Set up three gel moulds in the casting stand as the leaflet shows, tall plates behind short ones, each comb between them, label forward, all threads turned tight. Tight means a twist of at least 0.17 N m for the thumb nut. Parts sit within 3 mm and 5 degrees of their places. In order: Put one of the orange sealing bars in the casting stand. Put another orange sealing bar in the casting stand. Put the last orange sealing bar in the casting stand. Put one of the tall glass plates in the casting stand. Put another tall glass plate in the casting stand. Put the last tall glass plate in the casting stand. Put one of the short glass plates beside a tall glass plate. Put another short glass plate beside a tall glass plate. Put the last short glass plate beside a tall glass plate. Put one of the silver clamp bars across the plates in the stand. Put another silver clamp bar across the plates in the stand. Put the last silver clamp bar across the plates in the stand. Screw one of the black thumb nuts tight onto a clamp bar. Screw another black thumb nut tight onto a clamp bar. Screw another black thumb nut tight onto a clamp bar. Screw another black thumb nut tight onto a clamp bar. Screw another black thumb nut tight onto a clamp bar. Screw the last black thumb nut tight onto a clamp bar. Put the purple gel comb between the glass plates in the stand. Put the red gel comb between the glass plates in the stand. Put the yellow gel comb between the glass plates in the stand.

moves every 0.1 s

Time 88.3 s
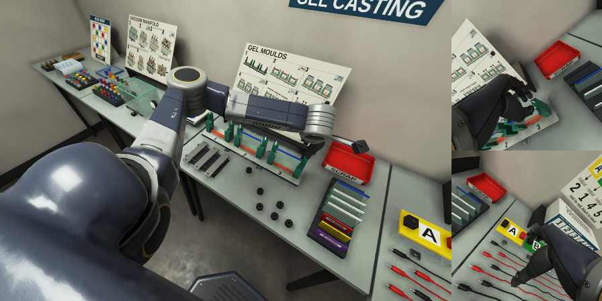C549 R637606261500600500560500580096t515488623i521606624m504606625r487607622l472604602e609595174 L576619347501600501439501421014t515468624i523439625m506439625r490459566l479461559e482560345 E537549

L545511465e552507485
L545510465499500500500e551507480
L543509466e549508476
L540508468e544508474
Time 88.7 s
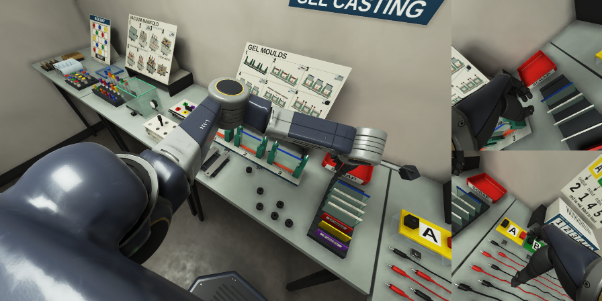C549 R637605261500600500560500580096t515488623i521606624m504606625r487607622l472604602e610594174 L593623333500600500439500421014t515468624i523439625m506439625r490459566l479461559e505563336 E537549

L532506474
L522504482
L510502491
hold
